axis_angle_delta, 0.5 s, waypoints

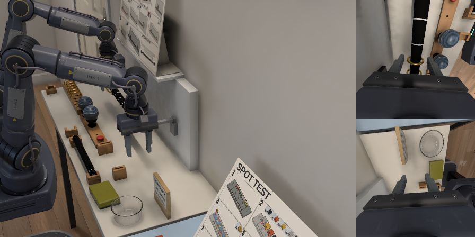R 392 -407 180, -1 0 -100, -100 -1 1, 50. L 460 143 150, 0 0 -100, -100 -2 0, 62. Base. Camera 32 -1609 954, 33 82 -47, 92 -38 -2

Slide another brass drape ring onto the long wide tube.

right position: 0.0 0.0 0.0; rotation: -0.74 -0.49 -0.47 0.3
left position: -0.7 0.1 3.2; rotation: -0.63 0.69 0.36 0.5
base: 0.0 0.0 0.0
